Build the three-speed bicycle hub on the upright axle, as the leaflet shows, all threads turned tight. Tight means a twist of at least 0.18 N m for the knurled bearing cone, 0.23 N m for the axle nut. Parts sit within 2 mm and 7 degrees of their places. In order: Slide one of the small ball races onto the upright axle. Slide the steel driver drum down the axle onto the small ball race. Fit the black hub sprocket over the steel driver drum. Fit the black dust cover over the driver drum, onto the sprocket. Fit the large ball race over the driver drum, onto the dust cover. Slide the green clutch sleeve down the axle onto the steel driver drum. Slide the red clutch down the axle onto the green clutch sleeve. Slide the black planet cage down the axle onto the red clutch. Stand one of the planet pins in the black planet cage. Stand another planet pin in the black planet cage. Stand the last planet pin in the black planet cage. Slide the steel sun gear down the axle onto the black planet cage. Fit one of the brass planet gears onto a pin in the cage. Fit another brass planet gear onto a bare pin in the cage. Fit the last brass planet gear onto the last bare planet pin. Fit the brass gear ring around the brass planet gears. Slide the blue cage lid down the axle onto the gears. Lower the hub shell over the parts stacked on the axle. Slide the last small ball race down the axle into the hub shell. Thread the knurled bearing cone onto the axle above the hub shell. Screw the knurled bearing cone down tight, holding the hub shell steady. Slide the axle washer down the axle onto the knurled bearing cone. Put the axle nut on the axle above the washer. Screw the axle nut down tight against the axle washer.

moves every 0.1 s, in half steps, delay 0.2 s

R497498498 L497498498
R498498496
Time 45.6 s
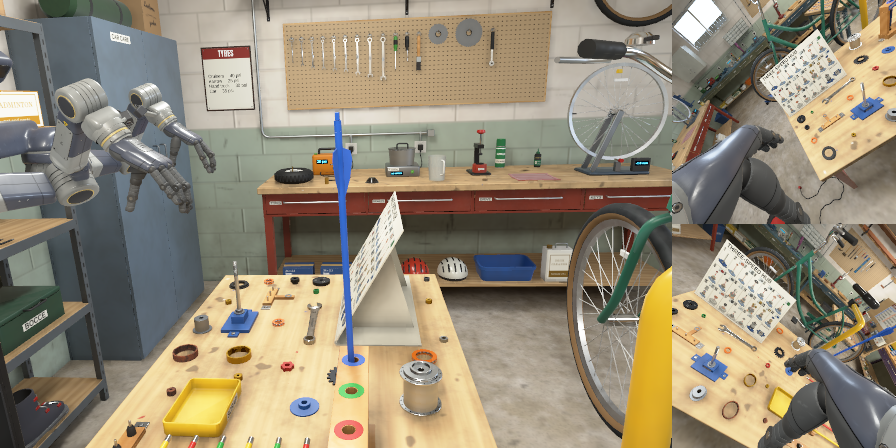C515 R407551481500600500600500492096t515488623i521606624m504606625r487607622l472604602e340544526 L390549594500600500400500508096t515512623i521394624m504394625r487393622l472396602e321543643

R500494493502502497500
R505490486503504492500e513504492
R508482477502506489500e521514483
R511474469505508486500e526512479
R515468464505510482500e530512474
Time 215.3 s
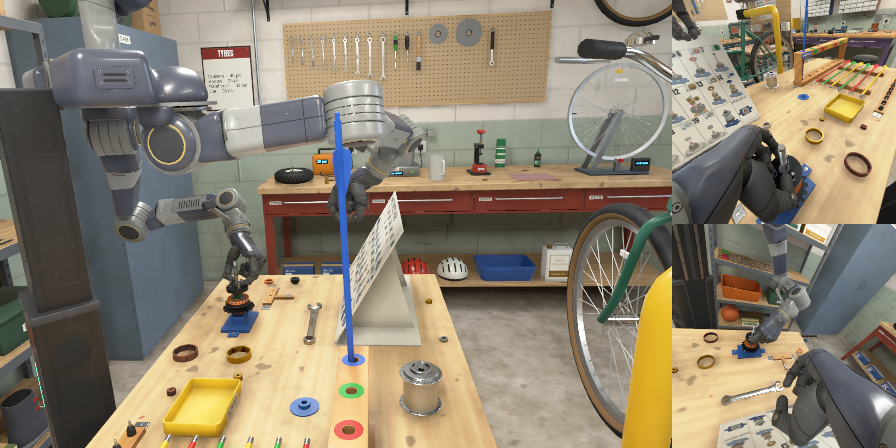C515 R500571510483596480425500566004t518533606i518561608m507544574r490540566l479539560e503509435 L433610518472585456416500554009t518470606i518436608m507456568r490458560l478460554e353582573

Lm500500503r500500502l500500502
Re502530497 Lr500501503
Re503558495 Lr500500502
Re500570493 Lr500500501
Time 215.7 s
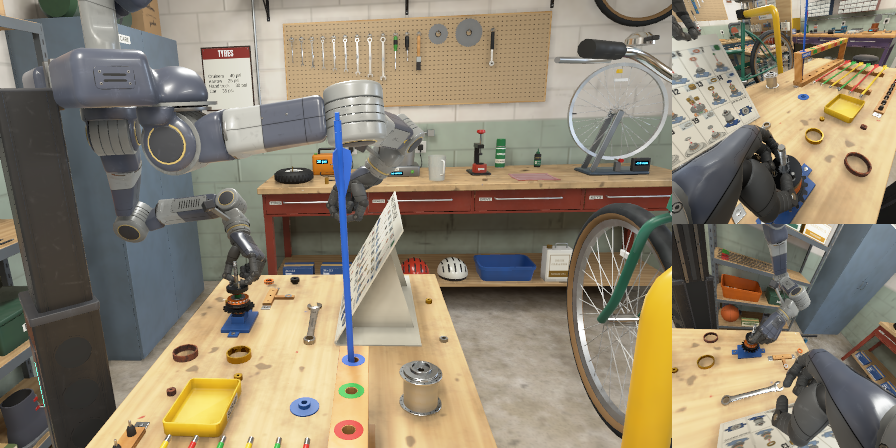C515 R500571510483596480425500566004t518533606i518561608m507544574r490540566l479539560e503511435 L433610518472585456416500554009t518470606i518435608m506456574r490459565l478460559e353581573

Re499574502
Re495584504
Re492578512
Re490570518
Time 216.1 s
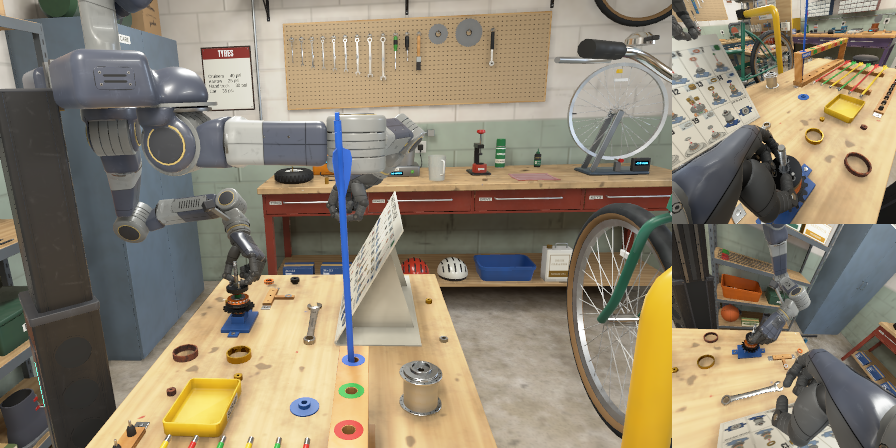C515 R500571510483596480425500566004t518533606i518561608m507544574r490540566l479539560e503522434 L433610518472585456416500554009t518470606i518435608m506456574r490459566l478460559e353582573

Re488568521
Re487566527
Re488544521
hold
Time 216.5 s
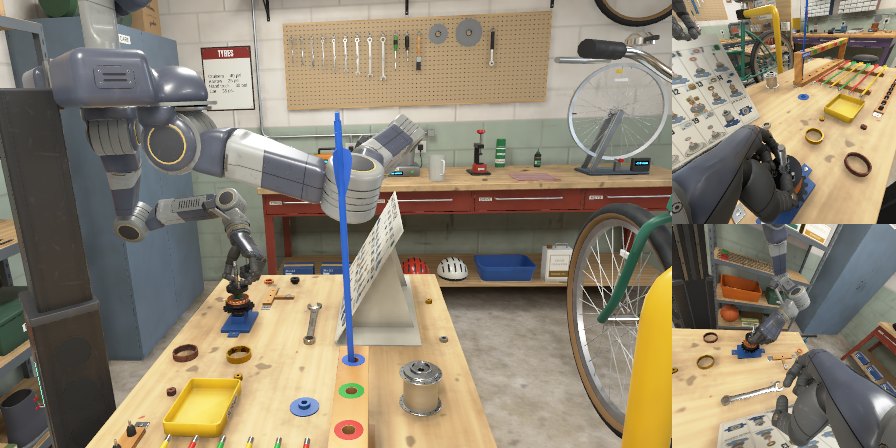C515 R500571510482596480425500566004t518533606i518561608m507544574r490540566l479539560e501539437 L433610518472585456416500554009t518470606i518435608m506456574r490459566l478460559e353582572

hold
hold
hold
R498498499t500499500i500501500 L497498501
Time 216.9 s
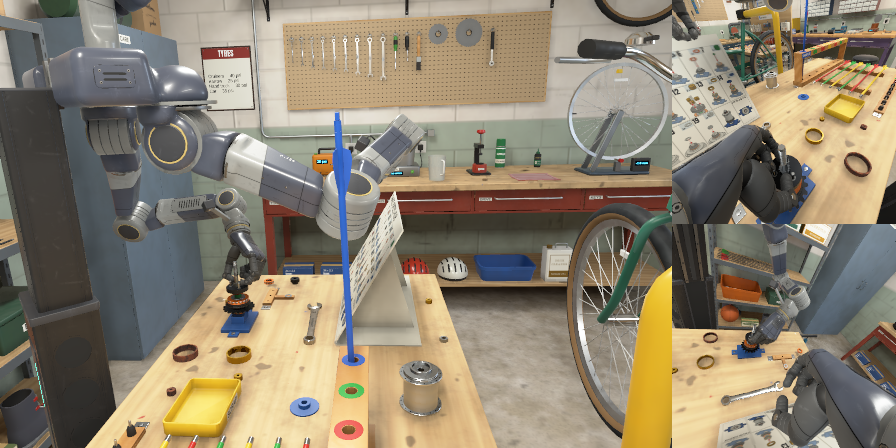C515 R500571510483596480425500566004t518533606i518561608m507544574r490540566l479539560e499544439 L433610518472585456416500554009t518470606i518435608m506456574r490459566l478460559e353581572

R504490501501504498500t499494501i499505500 L497488501
R513480502501510498500e507478493 L499476502
R525464502500520500500e512460489 L505466511
R535450505500528500500t500498500e511460491 L510460524
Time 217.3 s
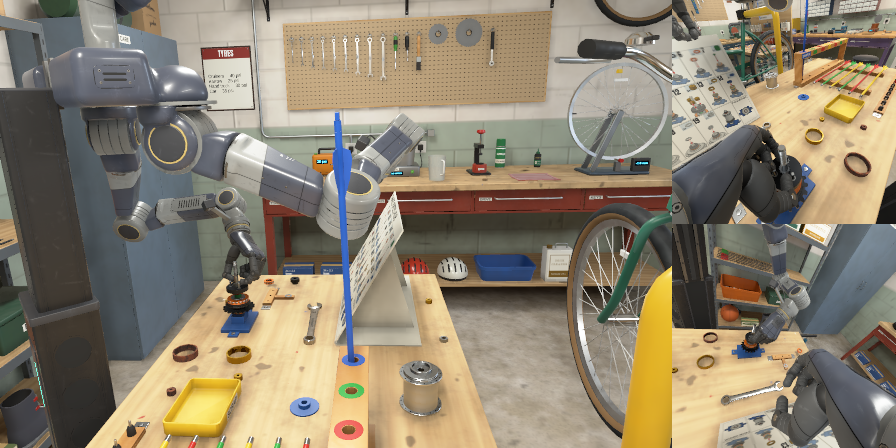C515 R500570510483597481426500567006t518532606i518563608m507544574r490540566l479539560e499544439 L433609518472585456416500554009t518470606i518435608m506456574r490459566l478460559e353581573

R543442507502532501500e509464497 L505456532503500499500
R546438507502534501500 L493454539503498499500
R547438505500536500500 L477446548502494497500
R547440505500536500500 L463438555505492496500
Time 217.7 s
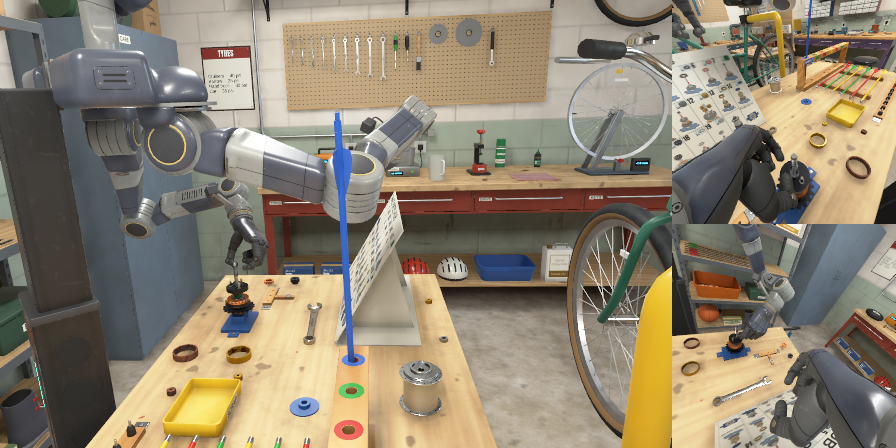C515 R508561511479597485440500580013t517527607i517566608m507544574r490540566l479539560e502536437 L435601522472586457416500554009t518470606i518435608m506456574r490459566l478460559e356580577

R546440507500534500500 L457434560507492497500
R547444505498534499500e504458501 L456430565507490497500
R549448506499536497500 L459426564507488497500
R550450505501536498500 L463422562507488497500e472460534
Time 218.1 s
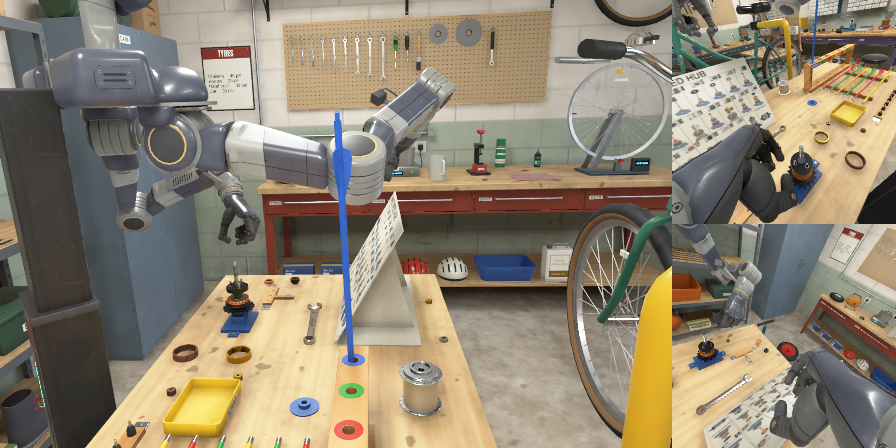C515 R520546513475596492467500594013t517527607i517566608m507544574r490540566l479539560e503526437 L428586536478588459412500548009t518470606i518435608m506456574r490459566l478460559e347574581

R550452505500534500500 L467418560507486497500e478454540
R550456505500534500500 L472414559509484497500e482448541
R548462504500534500500 L479412556509482497500e488442543
R548468501501532498500 L487410552509478497500e494434544
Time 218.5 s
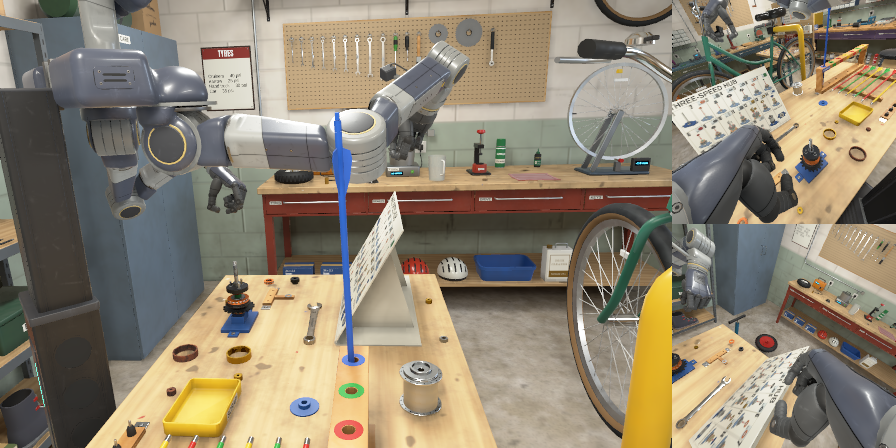C515 R532535515473596498494500600013t517527607i517566608m507544574r490540566l479539560e504518438 L420568550485591462407500538009t518470606i518435608m506456574r490459566l478460559e341564589

R536478500501526498500 L497406547511474498500e501424549
R523488498500518500500 L505404539511472498500e508416549
R511494498 L514414529510474500500e510416546
L517428521508476498500
